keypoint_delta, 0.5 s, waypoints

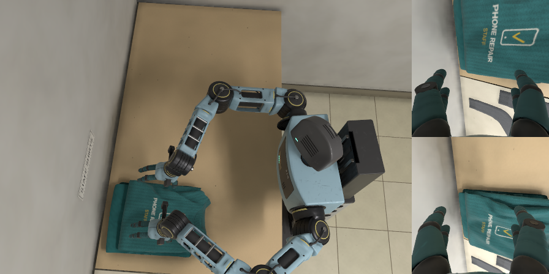R -156 1459 441, -42 91 3, 90 42 -6, 112, tips 19 -66 131, 19 66 131, -19 66 131, -19 -66 131. L -170 1459 242, -42 91 3, 90 42 -6, 112, tips 18 66 131, 19 -66 131, -19 -66 131, -19 66 131. Base. Camera 1651, 1 92 38, 100 -1 0

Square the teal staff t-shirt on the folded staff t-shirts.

R496508494512502492472491524t500508502i500489504m500488504r500512504 L496509495472490525514502493t500492502i500513503m500512504r500488504 B500500500
